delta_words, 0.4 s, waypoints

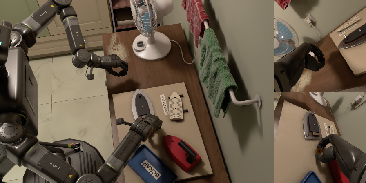R -30 1308 708, 1 100 0, 39 0 92, 20, tips 15 29 124, 23 64 125, 6 63 125, -10 43 56, -22 42 51. L -159 1270 1012, 37 93 8, -91 37 -19, 18, tips 15 -31 124, 23 -62 125, 6 -65 125, -10 -41 60, -22 -40 55. Camera 1343, -5 82 58, 100 6 0

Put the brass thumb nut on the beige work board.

R down 7 cw 1 close 16t500505498i500497499m500497499r500500500l500500501 L right 0 tipaway 0 close 14t500494499i500502500m500504499r499499496l501499498
